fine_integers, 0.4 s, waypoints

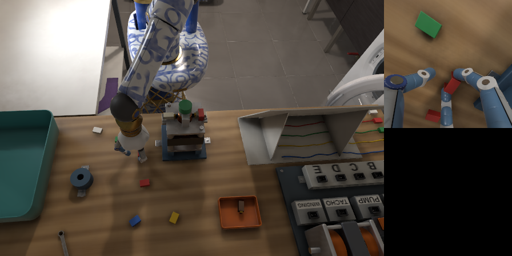R 499 -165 22, 0 0 -100, 14 99 0, 33, tips 0 -31 147, 19 8 149, -21 8 149. Camera 891 -121 789, -50 17 -85, 24 97 6
49949,-16502,2211,-2171,-31337,60,3345,0,-3129,14675,1936,764,14887,-2053,807,14931

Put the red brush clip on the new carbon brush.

49952,-16502,2477,-2171,-31334,66,1845,0,-3179,14679,844,594,14589,-761,633,14627
